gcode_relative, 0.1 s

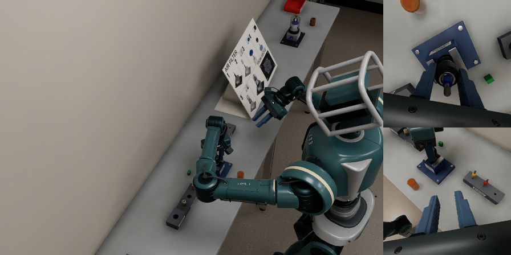R 401 -80 195, 41 58 -70, 87 -48 11, 25. L 476 107 87, -1 0 -100, 51 86 0, 34. Base. Camera -209 1053 1549, 44 -52 -74, -79 -61 -5

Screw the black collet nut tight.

T2 G91 G1 X0.0 Y0.0 Z0.0 A0.0 B0.0 C0.0 S0.0
